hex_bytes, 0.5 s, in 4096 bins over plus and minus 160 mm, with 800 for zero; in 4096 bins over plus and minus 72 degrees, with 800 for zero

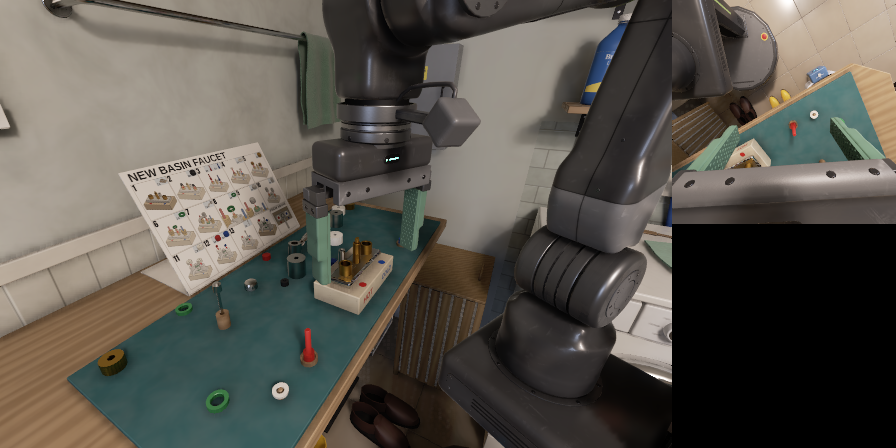R 36 168 289, 0 100 0, -83 0 -55, 110. Base. Camera 441, 0 42 91, 100 0 0

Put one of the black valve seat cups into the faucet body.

80980880180080080000096A70F7FF
